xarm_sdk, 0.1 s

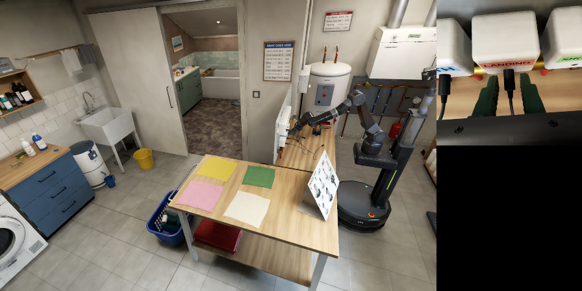R 748 165 178, 60 0 -80, 1 -100 0, 27. Base. Camera 601 1948 1252, 37 -74 -56, -92 -39 -9
arm.set_servo_cartesian([748.1, 164.6, 177.8, 179.8, -36.8, 0.5])
arm.set_gripper_position(206)
base.move(0.0, 0.0, 0.0)

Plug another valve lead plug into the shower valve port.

arm.set_servo_cartesian([743.9, 163.0, 183.5, 179.8, -36.7, 1.1])
base.move(0.1, 0.1, 0.0)
